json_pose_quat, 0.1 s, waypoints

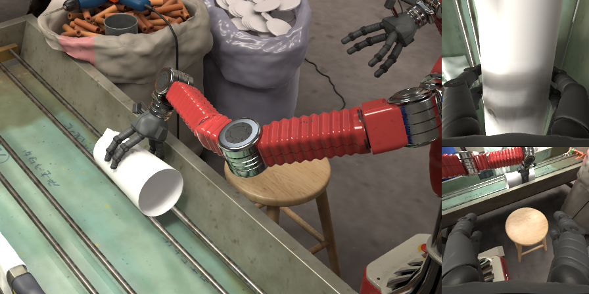R 460 26 777, 23 83 -51, 94 -33 -12, 126, tips 18 -74 147, 18 74 147, -18 74 147, -18 -74 147. L 689 580 540, 3 57 -82, -4 -82 -57, 103, tips 18 61 147, 18 -58 147, -18 -61 147, -18 63 147. Camera -596 1290 1716, 63 -49 -61, -60 -80 2
{"right": {"position": [0.460, 0.026, 0.777], "rotation": [0.328, -0.726, -0.478, -0.371], "gripper": 0.126, "thumb": [0.018, -0.074, 0.147], "index": [0.018, 0.074, 0.147], "middle": [-0.018, 0.074, 0.147], "ring": [-0.018, -0.074, 0.147]}, "left": {"position": [0.689, 0.580, 0.540], "rotation": [0.300, -0.954, 0.022, -0.011], "gripper": 0.103, "thumb": [0.018, 0.061, 0.147], "index": [0.018, -0.058, 0.147], "middle": [-0.018, -0.061, 0.147], "ring": [-0.018, 0.063, 0.147]}}

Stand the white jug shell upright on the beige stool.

{"right": {"position": [0.459, 0.026, 0.790], "rotation": [0.327, -0.726, -0.478, -0.372]}, "left": {"position": [0.690, 0.581, 0.553], "rotation": [0.300, -0.953, 0.023, -0.013], "gripper": 0.088, "thumb": [0.018, 0.049, 0.149], "index": [0.018, -0.039, 0.149], "middle": [-0.018, -0.042, 0.149], "ring": [-0.018, 0.044, 0.150]}}
